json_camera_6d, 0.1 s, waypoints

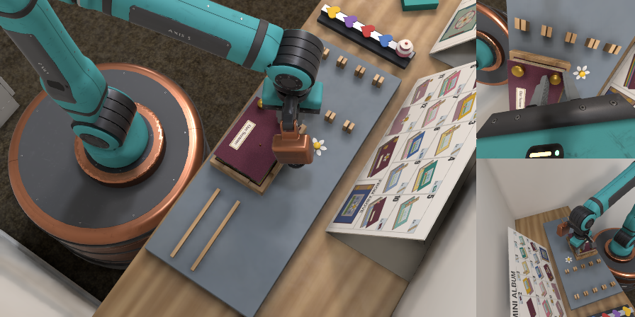R 108 -84 1155, 5 37 93, 99 10 -9, 28. Base. Camera 1140, -5 -37 -93
{"arm": {"position": [0.108, -0.084, 1.155], "rotation": [0.128, -0.924, 0.361, 0.990, 0.101, -0.094], "gripper": 0.028}, "base": [0.000, 0.000, 0.000]}

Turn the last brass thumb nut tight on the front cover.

{"arm": {"position": [0.107, -0.084, 1.154], "rotation": [-0.456, -0.816, 0.355, 0.888, -0.443, 0.121], "gripper": 0.028}, "base": [0.000, 0.000, 0.000]}
